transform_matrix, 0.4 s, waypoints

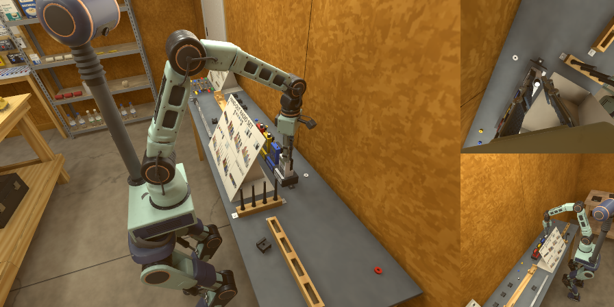R 497 -8 997, 0 0 -100, -72 -69 0, 24. Base. Camera 114 -658 1590, 18 77 -61, 95 -30 -9
matrix: 0.692 -0.722 0.001 0.497 -0.722 -0.692 -0.002 -0.008 0.002 0.001 -1.000 0.997; gripper: 0.024
base: 0.000 0.000 0.000

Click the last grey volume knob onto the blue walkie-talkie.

matrix: 0.692 -0.722 -0.002 0.498 -0.722 -0.692 -0.004 0.001 0.001 0.004 -1.000 1.026
